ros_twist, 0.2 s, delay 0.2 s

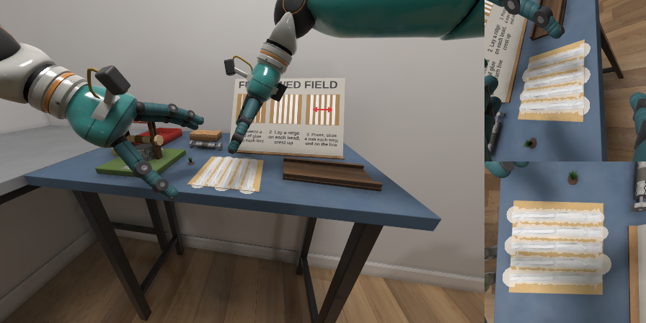R 553 -33 888, 11 41 -91, 98 -19 3, 126, tips 0 -90 136, 12 88 137, -12 89 137. L 471 73 883, 24 -76 -60, -80 19 -56, 126, tips 0 75 146, 12 -74 146, -12 -74 147. Base. Head -5 25. Camera 193 -8 988, 90 -8 -42, -9 -100 0

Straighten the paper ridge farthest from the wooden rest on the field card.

finished: true
